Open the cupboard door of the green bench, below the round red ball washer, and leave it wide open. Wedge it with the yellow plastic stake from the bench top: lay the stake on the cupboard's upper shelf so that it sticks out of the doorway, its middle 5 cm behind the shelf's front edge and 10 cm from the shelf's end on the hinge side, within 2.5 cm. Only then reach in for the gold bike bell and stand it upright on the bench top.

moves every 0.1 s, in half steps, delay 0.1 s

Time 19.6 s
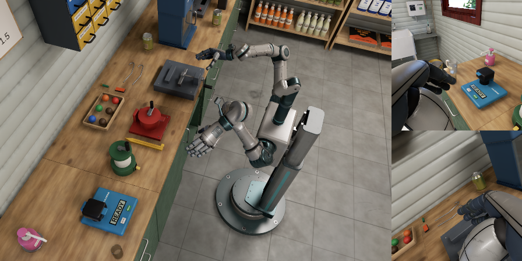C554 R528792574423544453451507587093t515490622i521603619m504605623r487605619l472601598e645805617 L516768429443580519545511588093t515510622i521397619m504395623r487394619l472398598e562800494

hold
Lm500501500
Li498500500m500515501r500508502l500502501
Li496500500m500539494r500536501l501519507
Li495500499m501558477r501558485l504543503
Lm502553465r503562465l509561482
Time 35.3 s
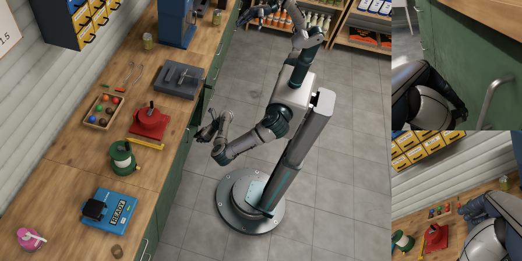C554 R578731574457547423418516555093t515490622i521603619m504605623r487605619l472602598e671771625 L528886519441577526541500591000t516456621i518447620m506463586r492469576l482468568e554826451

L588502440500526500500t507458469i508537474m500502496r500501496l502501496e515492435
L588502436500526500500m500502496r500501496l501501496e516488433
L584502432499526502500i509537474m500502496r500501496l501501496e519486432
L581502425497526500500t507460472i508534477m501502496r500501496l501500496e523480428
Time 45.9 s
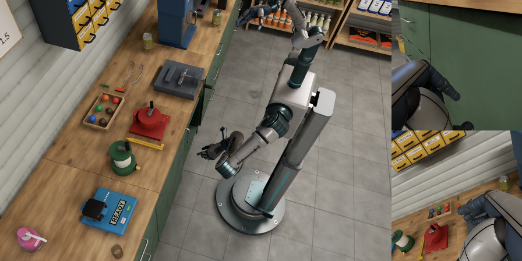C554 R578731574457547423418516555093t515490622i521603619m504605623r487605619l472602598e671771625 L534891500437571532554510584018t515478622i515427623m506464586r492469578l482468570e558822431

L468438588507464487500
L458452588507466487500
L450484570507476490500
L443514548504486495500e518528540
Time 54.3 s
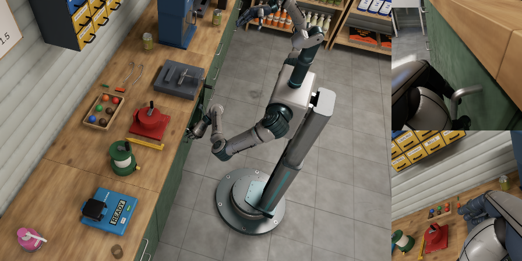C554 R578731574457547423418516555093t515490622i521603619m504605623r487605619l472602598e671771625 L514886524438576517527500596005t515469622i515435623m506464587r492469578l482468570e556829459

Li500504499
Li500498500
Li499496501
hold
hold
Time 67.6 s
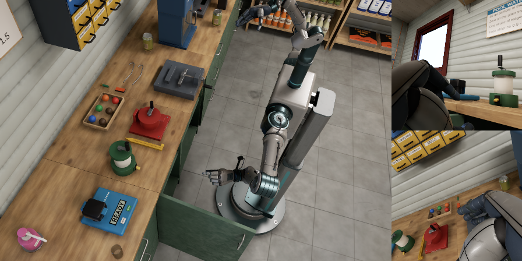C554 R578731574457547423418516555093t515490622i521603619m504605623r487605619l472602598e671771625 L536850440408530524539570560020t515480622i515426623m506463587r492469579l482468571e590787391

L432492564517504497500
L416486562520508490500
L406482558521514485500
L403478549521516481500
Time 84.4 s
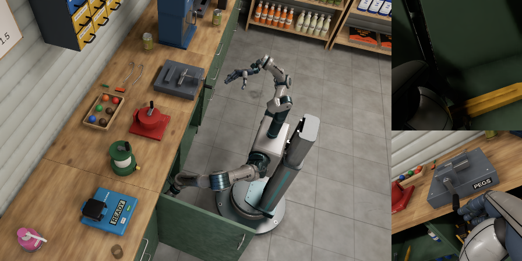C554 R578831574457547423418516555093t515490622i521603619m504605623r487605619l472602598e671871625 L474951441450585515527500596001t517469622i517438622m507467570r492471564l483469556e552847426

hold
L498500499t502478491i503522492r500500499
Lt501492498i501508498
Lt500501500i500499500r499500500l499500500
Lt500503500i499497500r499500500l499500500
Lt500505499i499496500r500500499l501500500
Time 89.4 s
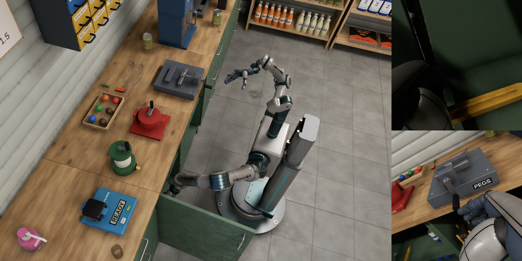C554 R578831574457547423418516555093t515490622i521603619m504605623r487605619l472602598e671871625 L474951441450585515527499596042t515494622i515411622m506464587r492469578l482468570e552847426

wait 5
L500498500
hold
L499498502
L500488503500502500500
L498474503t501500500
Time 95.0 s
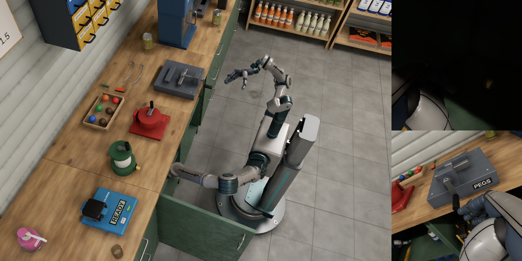C554 R578831574457547423418516555093t515490622i521603619m504605623r487605619l472602598e671871625 L458916473460572556582502557042t515494622i515411622m506464587r492469578l482468570e561841419

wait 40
Lt503505501i503500501m500504499r500503500l501502500
Lt509516501i506488498m500500504r499499505l502502501
Lt510515500i506489498m499494509r498496509l500499504
Lt510512498i504492498m499494509r498496509l498497507
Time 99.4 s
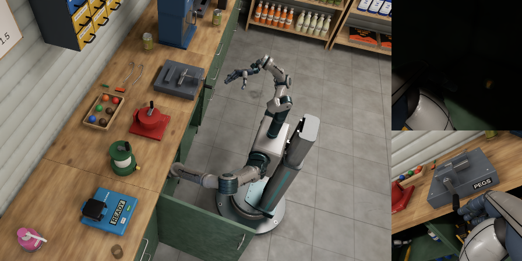C554 R578831574457547423418516555093t515490622i521603619m504605623r487605619l472602598e671871625 L458916473460572556582502557053t520503623i519405621m506466588r491470581l483470571e561841419

Lt510509496i502493498m499494508r498495508l498497507
Lt509509496i501492497m500493508r499494508l498496507
Lt509510495i501490496m500493508r500494508l498496507
Lt508507496m500492507r500493508l498495507
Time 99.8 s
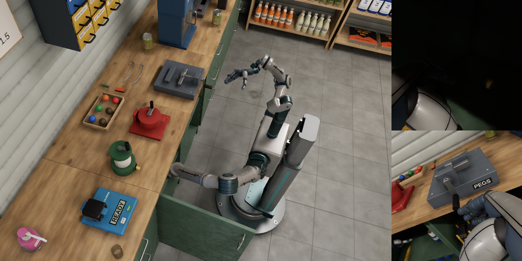C554 R578831574457547423418516555093t515490622i521603619m504605623r487605619l472602598e671871625 L458916473460572556582502557075t532516619i522395618m506457599r489463591l480466579e561841419

Lt508504497i501494497m499492507r500493507l499495506
Li501494497m500491507r500492507l499494506
Lt505501499i501494497m500491506r500492507l500494506
Li500494497m500490506r500491506l500493505
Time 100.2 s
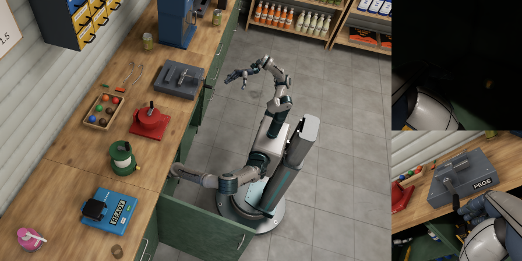C554 R578831574457547423418516555093t515490622i521603619m504605623r487605619l472602598e671871625 L458916473460572556582502557089t541521615i523387615m505447608r489454601l478459587e561841419

Lt503500499i500494497m500490505r500491506l500493505
R500508500e500508500 L500510500t503500499i500494497m500490505r500491505l500492505e501514496
R500524500e500524500 L500524500t503500499m500489504r500490505l499492504e501530496
R500540500e500540500 L500540500t503500499m500489504r499490504l499492504e500542497
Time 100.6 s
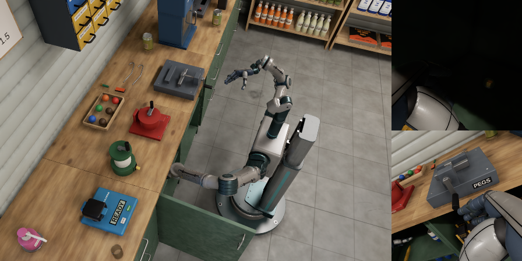C554 R578832574457547423418516555093t515490622i521603619m504605623r487605619l472602598e671871625 L458918473460572556582502557093t545521614i523380611m505435615r489443608l478451594e561842418

R500550500e503548500 L500550500t503500499m500489503r499490504l499492504e497548498
R500552500e503548500 L500552500t503500499m500488503r499489503l499491503e497550498
R500546500e501544498 L498546499t503500499m500488502r500489503l499491503e498546499
R500542500e500542500 L500542500t503500499m500488501r500489502l499491502e500542500
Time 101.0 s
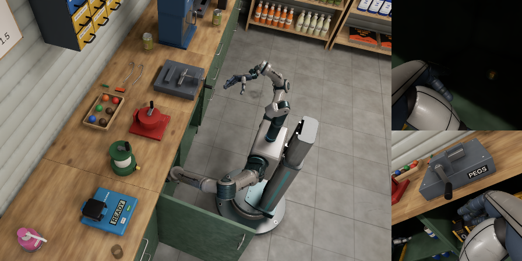C554 R578843574457547423418516555093t515490622i521603619m504605623r487605619l472602598e671881625 L458928473460572556582502557093t548521613i523379610m505421619r488431612l477440598e560852418

R500542500e500542500 L500542500t503500499m500488501r500489502l499491502e500542500
R500538500e499538502 L500538500t503500499m500488500r499489501l499491501e502538501
R500526500e494530501 L500526500t505500498m499488500r499488501l499491501e505530504
Lt507500498m499488499r499489500l498491500e503516502
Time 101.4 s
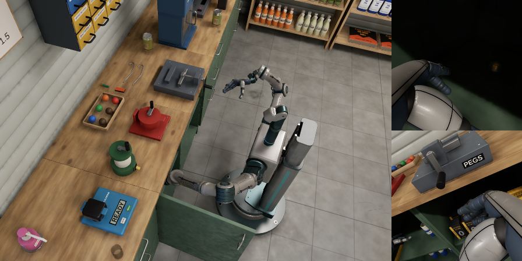C554 R578851574457547423418516555093t515490622i521603619m504605623r487605619l472602598e671890625 L458937473460572556582502557093t552521612i523379610m505406620r488417615l476429600e560861418

R500502500 Lt507500497m500488498r500492500l498491500
Lt507499497m500490499r500494500l498490499
Lt507499497m500493499r500496501l498490499
Lt506499497m500495500r500496501l499491499
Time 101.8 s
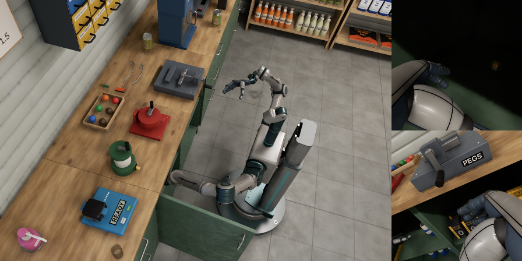C554 R578852574457547423418516555093t515490622i521603619m504605623r487605619l472602598e671892625 L458937473460572556582502557093t560520610i523379610m504393618r487408615l474420600e561863418

hold
Lt513484499i501496497m500495499r500497500
R500500500 L500502500t526448492i502490492m500486496r499489498l499496499
Lt520410478i503487488m500474490r498476493l496490497
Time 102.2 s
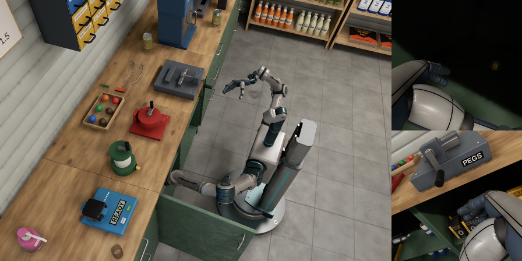C554 R578852574457547423418516555093t515490622i521603619m504605623r487605619l472602598e671892625 L458937473460572556582502557093t567517607i523378610m504388618r487403616l473411599e561863418

Lt486395467i503486486m500471486r496465485l491479491
Lt470422474m500477485r496467481l490477488
Lt465458487m500489491r497480486l492482488
Lt480486497m500494494r499489490l496490491
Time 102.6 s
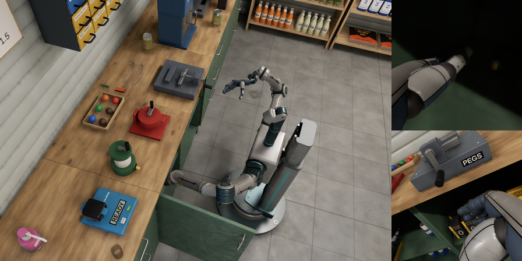C554 R578852574457547423418516555093t515490622i521603619m504605623r487605619l472602598e671892625 L458938473460572556582502557031t571405575i527361594m504355603r483366600l463389590e561863418

Lt489495500i500499498m500496495l498495494
Li499506506m500505504r502506506l499497497
Li498508508m500509510r502509509
Li498507507m500510510r502509509
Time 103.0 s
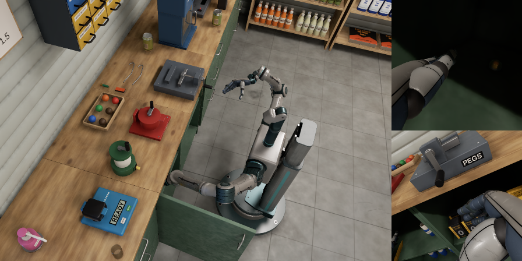C554 R578852574457547423418516555093t515490622i521603619m504605623r487605619l472602598e671892625 L458938473460572556582502557023t556396574i526363596m504354601r484362597l460381582e561863418

Li498504504m500510508r501506506
Li499504504m500504503r501505505
Lm500503502r501507506
Li500504504m500505503
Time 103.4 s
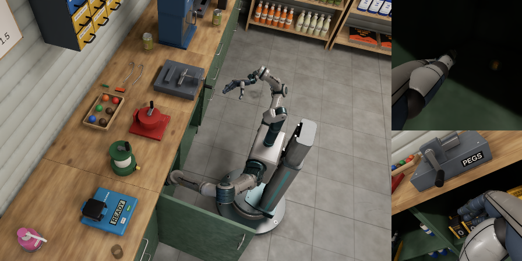C554 R578852574457547423418516555093t515490622i521603619m504605623r487605619l472602598e671892625 L458938473460572556582502557014t555396574i524369602m504364611r485370605l460381582e561863418

Li500505504m500504503r500502502
Li500505504m500504502
Lm500503502
hold
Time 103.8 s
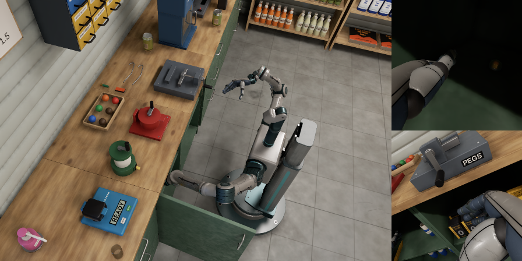C554 R578852574457547423418516555093t515490622i521603619m504605623r487605619l472602598e671892625 L458938473460572556582502557010t556396574i524375607m504368613r485375609l460381582e561863418

Lm500503501
hold
L493498503499502502500
L469490512491506506500
L443482521483512507500
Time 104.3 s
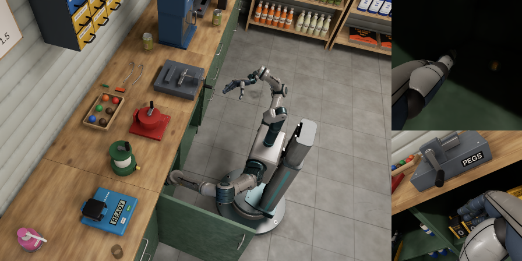C554 R578852574457547423418516555093t515490622i521603619m504605623r487605619l472602598e671892625 L457937474460572556583502556007t555396574i524376608m504372615r485375609l460381582e561864418

L425478529476516510500
L416482531473520510500
L417490529471520509500
L421498527470520511500
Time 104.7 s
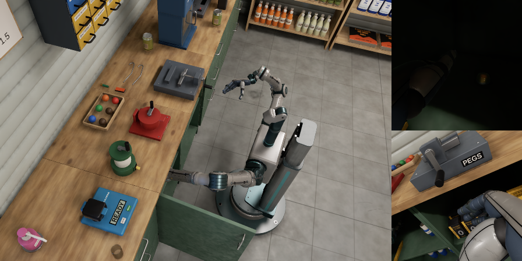C554 R578852574457547423418516555093t515490622i521603619m504605623r487605619l472602598e671892625 L440934479462579547589517542007t555396574i524376608m504372615r485375609l460381582e552861433

L426506523470522511500
L432512520470522511500
L439508520470520511500
L443502521467518511500
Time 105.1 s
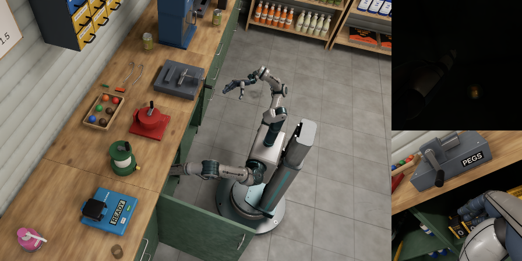C554 R578852574457547423418516556093t515490622i521603619m504605623r487605619l472602598e671892625 L425936484463586535593531522007t555396574i524376608m504372615r485375609l460381582e543866453

L446494523467518511500
L454490523469516512500
L459486522471514513500
L466484520473510513500
